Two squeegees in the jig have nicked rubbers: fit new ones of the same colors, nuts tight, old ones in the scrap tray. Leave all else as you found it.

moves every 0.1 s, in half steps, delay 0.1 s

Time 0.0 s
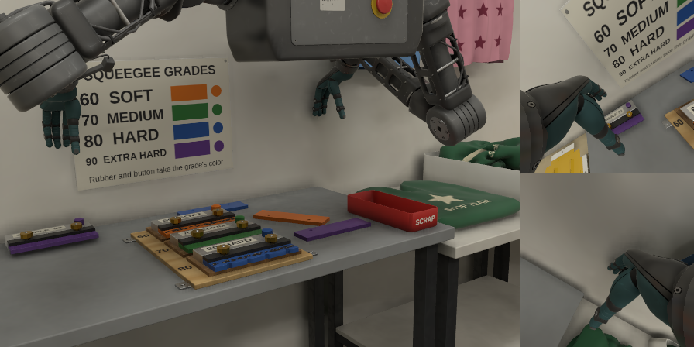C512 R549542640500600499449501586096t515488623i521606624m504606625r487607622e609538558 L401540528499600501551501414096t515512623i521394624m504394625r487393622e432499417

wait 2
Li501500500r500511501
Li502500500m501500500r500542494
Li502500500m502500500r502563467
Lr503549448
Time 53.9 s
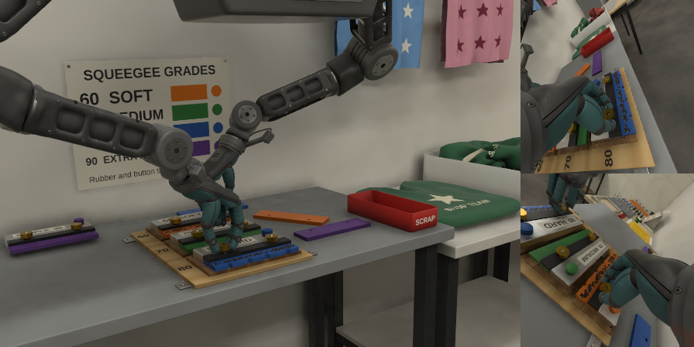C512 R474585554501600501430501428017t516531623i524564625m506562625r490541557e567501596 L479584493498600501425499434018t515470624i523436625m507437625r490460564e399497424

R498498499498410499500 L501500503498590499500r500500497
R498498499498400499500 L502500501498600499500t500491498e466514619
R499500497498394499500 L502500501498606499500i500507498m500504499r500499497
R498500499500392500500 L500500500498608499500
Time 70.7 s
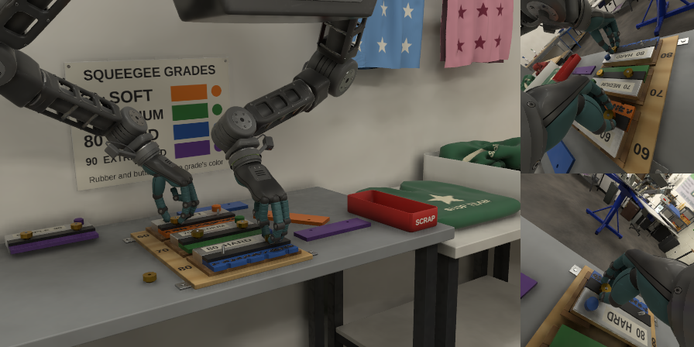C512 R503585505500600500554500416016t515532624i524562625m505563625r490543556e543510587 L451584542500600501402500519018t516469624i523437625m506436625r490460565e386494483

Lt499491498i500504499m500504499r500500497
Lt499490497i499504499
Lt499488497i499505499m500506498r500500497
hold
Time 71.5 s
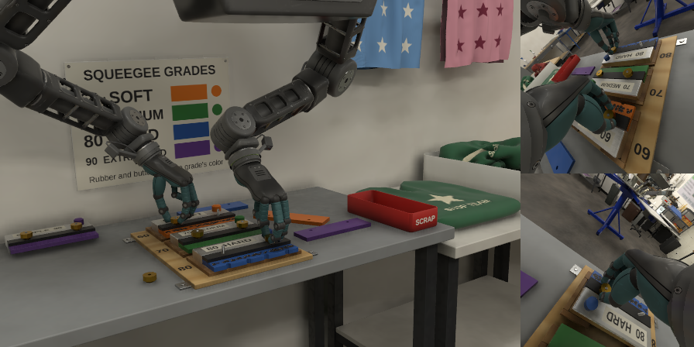C512 R503585505500600500555500416016t515532624i524562625m505563625r490543556e543510587 L451584542500600501402500520017t516469624i524437625m506437625r490459557e386494483

R499500497500550500500t500501500i500499500m500499500 L503500499500450500500
R499500497500578500500t500498500i500502500m500502500 L503500499500422500500r500499499
R498500499500596500500t501497500i500504500m499504500 L502500501500406500500t501488496i500503499r500499499e493510414
R500500500500600500500t500495500i500505500m500506500r500499502 L503500502501400498500t501489497m500505499e515534390
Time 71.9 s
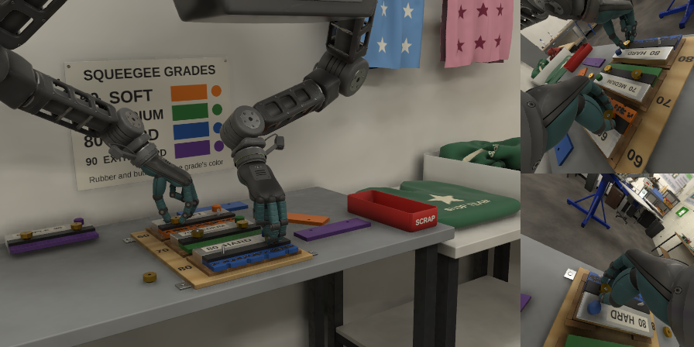C512 R503585505501600501528500404019t515530624i524564625m506564625r490543556e553511587 L451584542500600500400500490017t514469624i523438624m506437625r490458556e384494476

R504500500500594500500t500495500i500505500m500504500r500499505 L503500502501406498500t501492498i500502500m500503499e535546388
R503500499499590502500i500503500m501502500r500498506 L502500501500410500500t501490498m500504499
R502500501501590503500r500498506 L502500501500410500500t501489497
R502500501502592501500r500499505 L503500502502406501500t502488496i499502499
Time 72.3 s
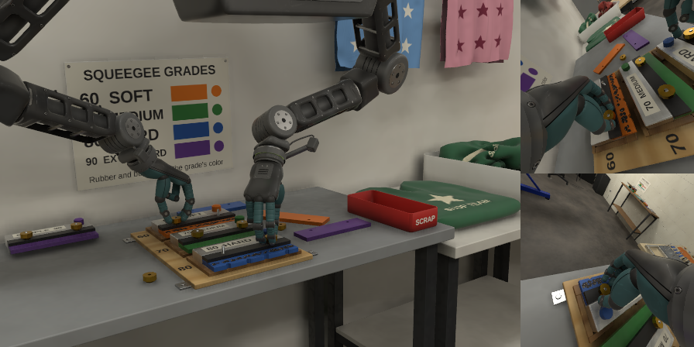C512 R503585504501600500463500407030t515525624i524569625m506569625r490541560e575510582 L451584542500600500427500432017t514470624i524438625m506437625r490457556e389501456

R502500501502594501500 L503500502502404501500
R502500501502596501500 L502500501500404500500t502488497m500505498
R502500501502596501500r500500501 L501500503500404500500
R502500501502596501500 L501500503499402502500
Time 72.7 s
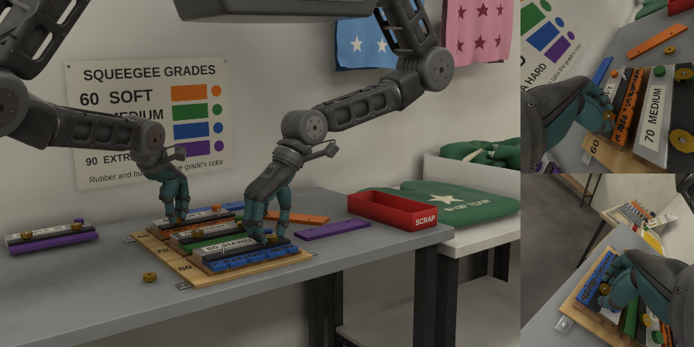C512 R503585504501600500415501448030t515524624i524569625m506569625r490540565e596510564 L451584542501600501483501401017t514470624i523438624m506437625r490457556e406512439

R502502501502598501500 L501500503499400502500
R502502501503602499500t500505500i500496500m500495500e536476323 L499500502499398502500
R500502500503612499500 L500500500499390502500
R500500500503612499500t500505500i500496500m500495500e488470322 L500500500499388502500e649526539
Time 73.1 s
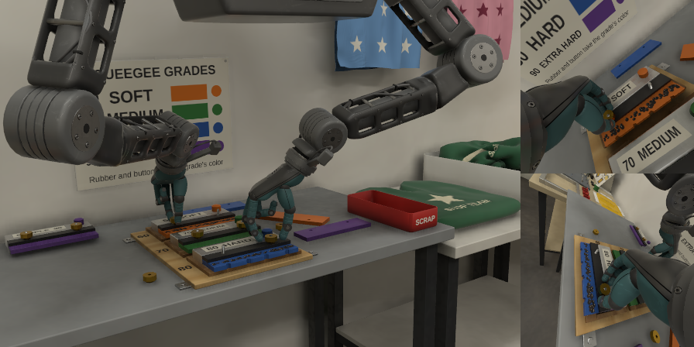C512 R503585504501600499401501513028t515525624i524568625m506568625r490540566e608507533 L451584542501600501548501413017t514469624i523438625m506436625r490457556e436521433

R503500499503596499500t500502500i500496500m500495500 L501500498499404502500e595520552
R498500503504562500500t500499500i500499500m500499500 L499500502499438502500t501493499m500504499e523516547
R497500501502508501500t501503499i499500500m500499499 L500500500499492502500t500499500i500501500m500501500e461508518
R498500499500456500500t502509497i499498499m500498498r500500497 L500500500497544501500t500502500i500499500m500499500e421496488
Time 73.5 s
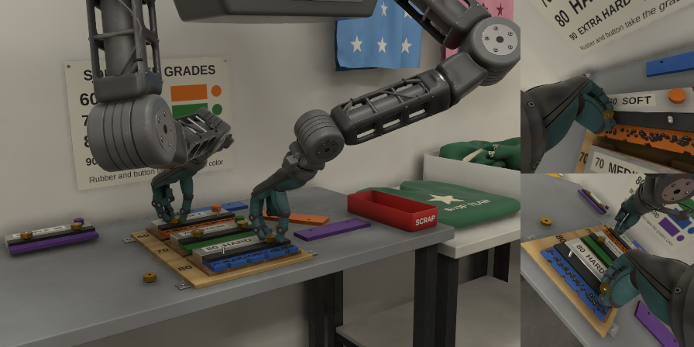C512 R503585504500600499428501569020t514528625i524564625m506563626r490540566e605502505 L450584542500600502591501458017t515469624i523437625m507436625r490457556e455526440

R499500502500414500500t501506499i499499500m500498499 L500502500497586501500t500504500i500497500m500497500
R497500501500392500500r500500497e516528659 L500502500500608500500t499504500i500496500m500495500e361468468
R497500501500390500500t499505499i500498499r500500497 L498500499500612500500
R497500501500396500500t499506498i500497499m500497499 L497498501501606498500t500502500r500501503
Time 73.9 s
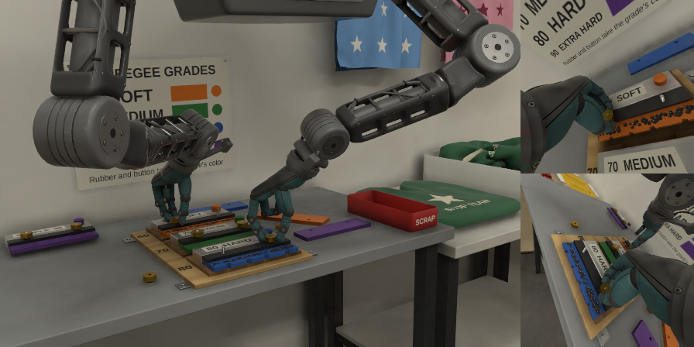C512 R503585504501600500404501528019t516530624i523565625m506563625r490540563e608505524 L451584542499600501562501422025t515473625i524434625m507433626r490457556e435523436

R500500500497402501500t499508498i500497499r500500497 L502498501499600497500t500502500i500499501r500502506
R500498500497404501500t499509498i500497499m500497499r500501497 L500500500501596498500i500499501r500503507e371444539
R500498500498404499500i500496499 L500500500501596498500i500499500r500501506
R498500499498406499500r500501498 L498500499498594499500r500500504
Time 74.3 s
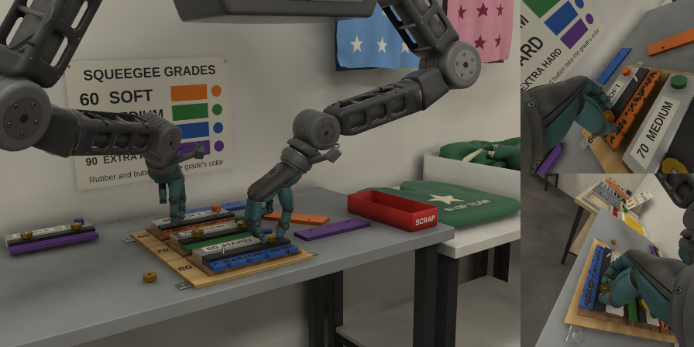C512 R503585504500600500405500468018t515531624i524564625m506563625r490540560e601510556 L451584542499600501505501400029t515475625i524432626m507431626r490459560e409513439

R498500499498406499500t500510497i499495499m500495498r500501498 L500498500498594499500i500499500
R500500500498408499500i499495499 L499498502499592497500i500499500
R500500500498410499500 L497500501501588498500r500500501
R501500498499414497500r500501499 L497500501501586498500
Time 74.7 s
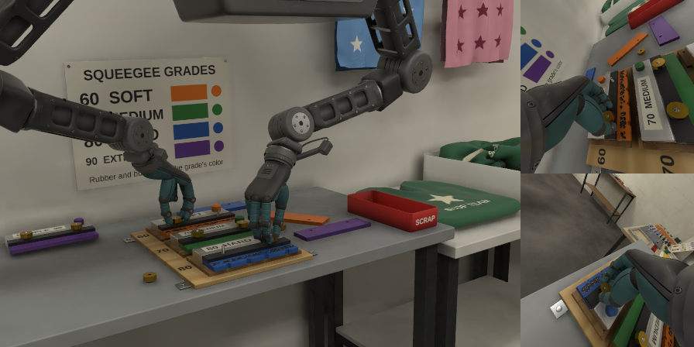C512 R503585505500600501444501417017t515531624i524564625m506563625r490542557e582510578 L451584542499600501444500417030t514476625i524431626m507431626r490460565e389501455

R501500498499412497500 L502500501498588499500t501494500i500505500m500506500
R501498498499406497500 L501500503498594499500
R500498500498404499500t499506498i499496499m500497499 L503498502498596499500t500494500i500505500m500506500
R500500500498416499500t499507498 L504498500499586497500t500499500i500501500m500502500
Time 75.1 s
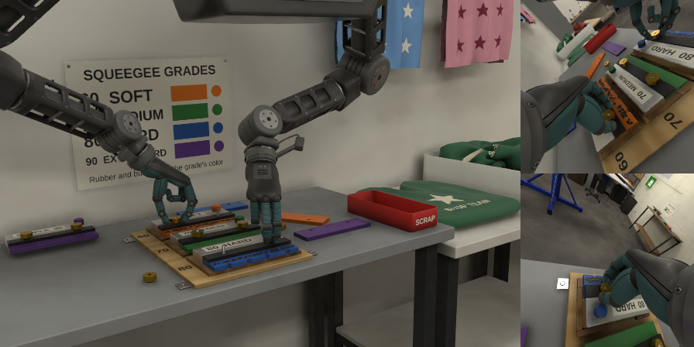C512 R503585505500600500501500400017t515531624i524564625m506562625r490543556e560510587 L451584542499600501407499463024t515473625i524433625m507434626r490460566e383493473

R500500500500436500500t499506498 L503498502499564497500t500495498i500502499m500503498r500500499
R501498498501484498500t500502500i500499500m500499500 L502500501498516499500t500490497i499504499m500504498r500500497e503498518
R501500498501532498500t500499500i500501500m500501500 L503500499500468500500t500492497i499503499m500502498
R501500498500574500500t500497500i500503500m500503500 L501500498500428500500t500492498i499503499m500503499r500500497
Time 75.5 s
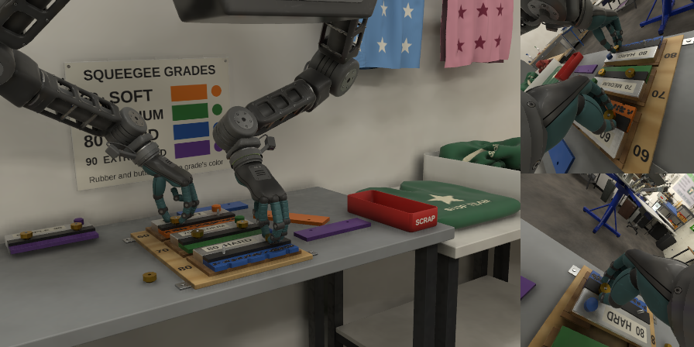C512 R503585505500600500549500413018t515530624i524564625m506563625r490543556e545510587 L451584542500600501401500513018t516470624i524436625m507437625r490460565e385494482

R501500498500596500500t501496500i500505500m500504500 L503500499500406500500r500500497e494512413
R503500499500600500500i500503500 L504498500500400500500t502492498i500504499e516536388
R503500499500596500500m500503500r500499502 L503498499501404498500t502491498m499504499r500500497e534548385
R500500500499592502500t500499500m500502500r500499505 L503498499501410498500t502489497
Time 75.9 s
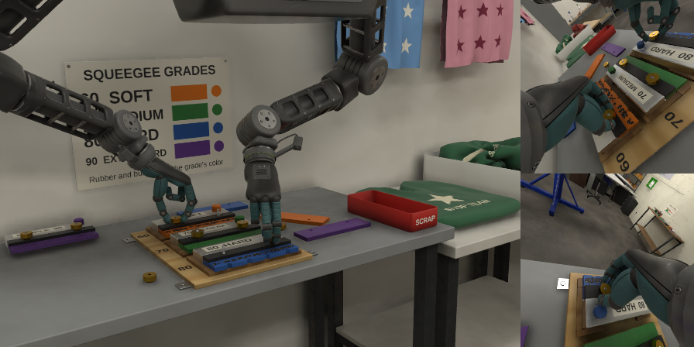C512 R503585505501600500494500400027t516526624i524568625m506567625r490543556e564510586 L451584542500600500410500457018t514470624i523437625m507437625r490459561e385496467

R500500500501590503500t499499500i500501500m500502500r500499505 L503500499500410500500i499504499m500504498r500499497
R500500500502590501500r500499506 L504500500500410500500t503489497
R501498498502592501500r500499505 L503498502502408501500r500499498
R502500501501594503500t500499500r500499504 L503498502502406501500r500499498
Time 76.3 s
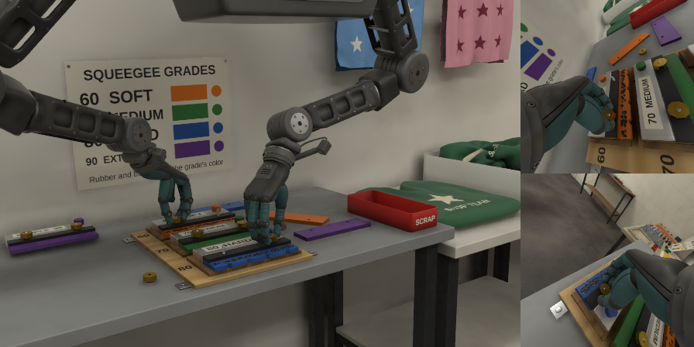C512 R503585504501600500437501422029t515525624i524569625m506569625r490541562e586510575 L451584542500600500451500413017t514470624i524437625m506438625r490459558e395505448

R502500501501596503500 L503498502502404501500
R502500501502598501500r500500501 L502498501500402500500
R500500500502600501500 L502498501500402500500
R502500501502602501500t500504500i500496500m500495500e539476327 L501498503499398502500
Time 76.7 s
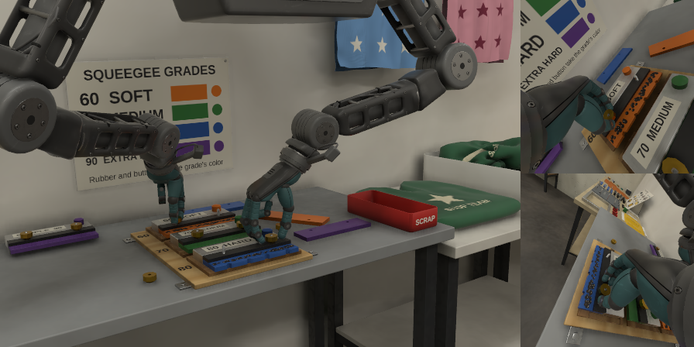C512 R503585504501600499403501477030t515524624i524569625m506569625r490540565e603509550 L450584542501600501514501401017t514470624i523437625m507438625r490458556e418517435

R502500501502610501500 L501498503499390502500
R501500503503614499500t500504500i500496500m500495500e491470322 L501498503499386502500e656530536
R503498499503598499500t500501500i500496500m500495500 L503498499499402502500e601522549
R498498503504572500500t500499500i500498500m500499500 L502498501498428503500e545516550
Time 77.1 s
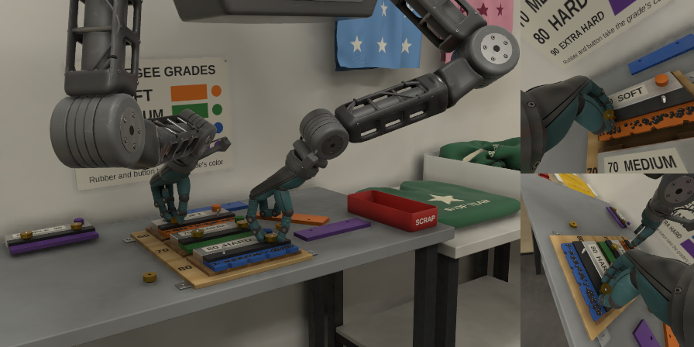C512 R503585504501600499408501539023t515527624i524566625m506565625r490540566e607504516 L450584542501600501570500429017t514469624i523437625m507438625r490458556e449524436

R499498502502538501500t500503500m500498499 L501498503499462502500
R500500500t501508498i500498499m500497498r500500497
Rt501509498m500496498
Rt501509498i499496499m499493498r500500497
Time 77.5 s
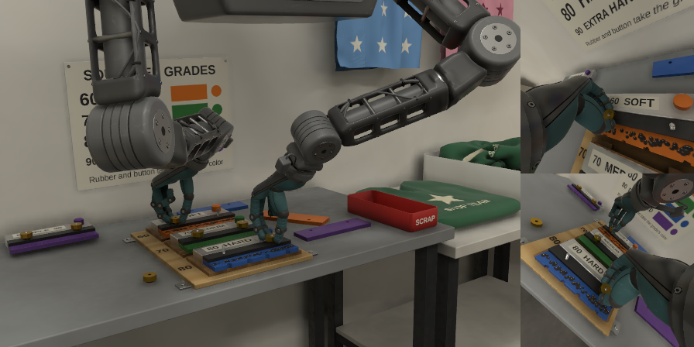C512 R503585504500600499432501573020t515529624i524563625m507564626r490540566e604502504 L450584541500600501593500464017t515469624i524436625m507437625r490458556e455526442

Rr500500497
hold
Rt500510497i500496499r500500497
Rr500501497 L501498503
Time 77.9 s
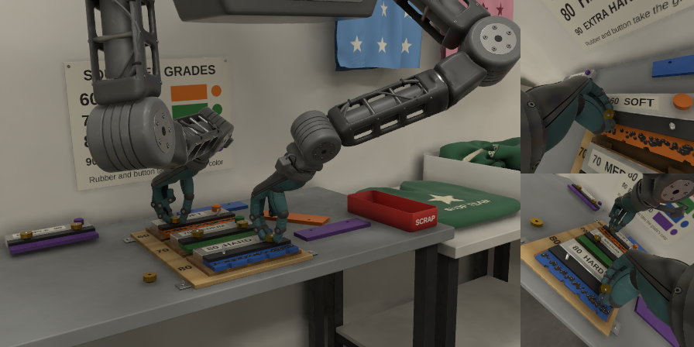C512 R503585504500600499432501573018t515530624i523562625m506563625r490541561e604502504 L450584541500600501593500464017t515469624i524436625m507437625r490458556e455526442

R501500503t501511497m500493497
Rr500501498
hold
Lt504490497i499506498m499504499r500499500
Rt500511497r500501499
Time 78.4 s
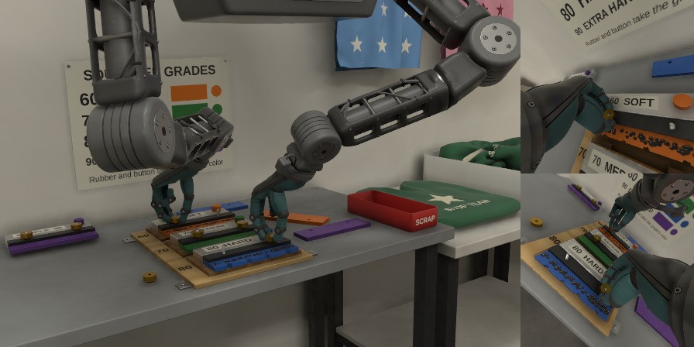C512 R503585504500600499432501573017t515530624i524562625m506563625r490542557e604502504 L450584541500600501593500464017t515469624i524436625m507437625r490458556e455526442

R499500502501486498500 L499498502500514500500t502495499i500503499m500502499
R499500502500464500500 L499498502500536500500t499500500i500499500m501500500r500501500
R499500502500432500500 L498498503500568500500t499502500i500498500m501497500e412488468
R499500502500402500500 L500498504500598500500t499504500i500496500m500495500
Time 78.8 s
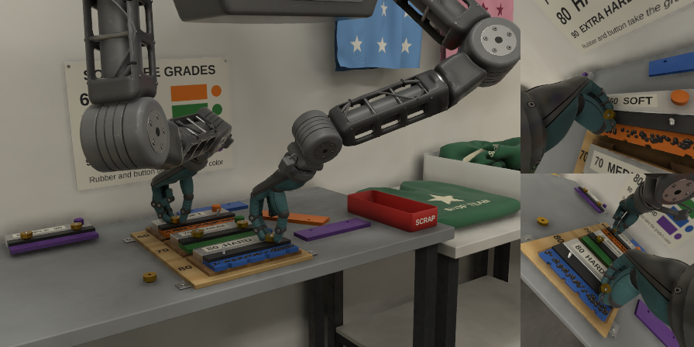C512 R503585504501600500425501566017t516530624i524562625m506563625r490543556e605503507 L450584541500600501589500455018t515470624i524436625m506437625r490457556e451526441

R499498502500390500500e512528670 L499500502500612500500t500504500
R499498502499392502500 L498500499500608500500
R499500502499398502500 L498500499500600500500m500498500r500501503e359450509
R499500502497402501500 L498500499501596498500t500501500i500499500r500501505
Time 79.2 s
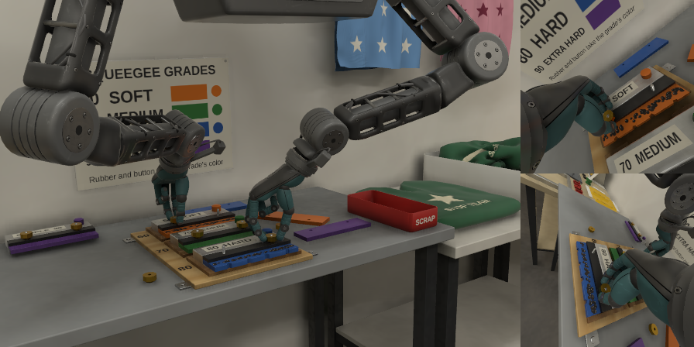C512 R503585504501600501400501503017t516530624i524562625m506562625r490543556e607507536 L451584542499600501539501408027t515474624i524432625m506433625r490458556e426520436

R499498502498404499500 L498502499501596498500t500501500r500501505
R499498502498406499500 L498502499499594497500t500501500r500501506
R500500500498406499500t497511497m500494498 L497502501498594499500r500501505
R499500502498408499500 L496500502498592499500r500500504
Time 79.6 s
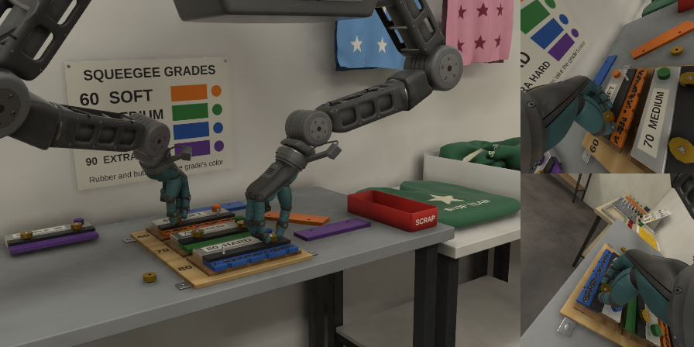C512 R503585504500600501420501441017t517530624i524562625m506562625r490543556e595510566 L451584542499600501474501404029t515475624i524431625m506431625r490459562e401509443

R499498502498410499500 L495500501500588500500r500500502
R500500500498412499500 L496500500498586499500
R498500499498412499500 L497502501498586499500t500496500i500504500m500504500
R498500499499408497500 L499500502498592499500
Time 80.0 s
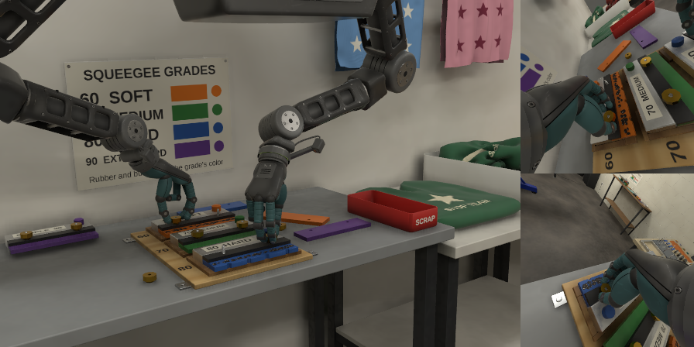C512 R503585505500600500469500405017t516531624i524562625m506563626r490543556e574510583 L451584542499600501423500436029t515475624i524431625m506431625r490460566e386497461

R498500499501402498500 L500500500498598499500t500496500i500504500m500504500
R498498499501406498500 L500498500498594499500t500496500i500504500m500504500
R498498499498420499500 L502498501498580499500t500501500i500504500m500504500e515500572
Rt499505499i499498500m500497499 Lt500497499i500501499m500501499
